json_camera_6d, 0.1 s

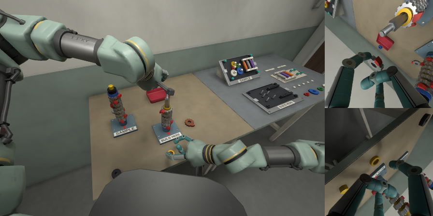R 54 178 545, -63 18 76, -56 -78 -28, 50, tips 0 28 102, 31 17 147, -31 18 147. L -31 -104 519, 14 -1 99, -13 99 3, 46, tips 0 -28 102, 28 -13 151, -30 -14 151. Base. Head 7 45. Camera 554, 0 -70 -71
{"right": {"position": [0.054, 0.178, 0.545], "rotation": [-0.539, 0.598, -0.593, -0.561, -0.780, -0.277], "gripper": 0.050, "thumb": [0.000, 0.028, 0.102], "index": [0.031, 0.017, 0.147], "middle": [-0.031, 0.018, 0.147]}, "left": {"position": [-0.031, -0.104, 0.519], "rotation": [0.982, 0.128, -0.136, -0.126, 0.992, 0.026], "gripper": 0.046, "thumb": [0.000, -0.028, 0.102], "index": [0.028, -0.013, 0.151], "middle": [-0.030, -0.014, 0.151]}, "base": [0.000, 0.000, 0.000], "head": [0.128, 0.788]}

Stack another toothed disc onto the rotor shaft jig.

{"right": {"position": [0.050, 0.186, 0.547], "rotation": [-0.534, 0.601, -0.595, -0.565, -0.777, -0.277], "gripper": 0.051, "thumb": [0.000, 0.028, 0.101], "index": [0.031, 0.017, 0.147], "middle": [-0.032, 0.018, 0.147]}, "left": {"position": [0.003, -0.076, 0.480], "rotation": [0.990, 0.096, -0.108, -0.093, 0.995, 0.027], "gripper": 0.031, "thumb": [0.000, -0.028, 0.102], "index": [0.019, -0.012, 0.149], "middle": [-0.020, -0.012, 0.149]}, "base": [0.000, 0.000, 0.000], "head": [0.130, 0.788]}
